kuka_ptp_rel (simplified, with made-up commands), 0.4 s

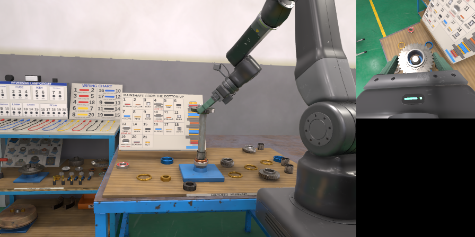R joints -13 27 92 56 45 89, 533 208 285, 27 67 -70, 93 -37 0, 93. Torso joints 484. Base. Camera -460 409 403, 98 -10 -16, -10 -99 3

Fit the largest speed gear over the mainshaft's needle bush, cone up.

PTP_REL {A1 1.56, A2 10.23, A3 2.21, A4 11.79, A5 -4.71, A6 -17.22}
GRIP(81.0)
